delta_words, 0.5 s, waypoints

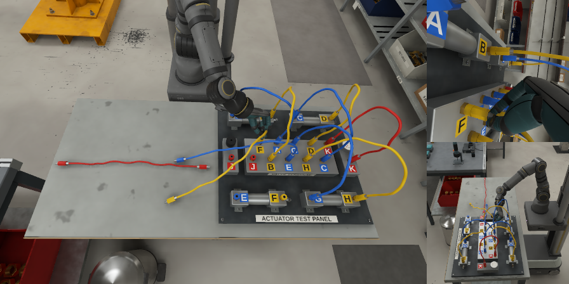R 192 564 309, 32 74 -59, 88 -1 47, 0, tips 10 33 104, 13 47 106, 5 38 53. Base. Camera 1482, 5 89 44, 100 -5 0

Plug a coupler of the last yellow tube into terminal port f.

R left 3 down 10 near 3 tipleft 1t506525489i505472486m500500500 B500500500
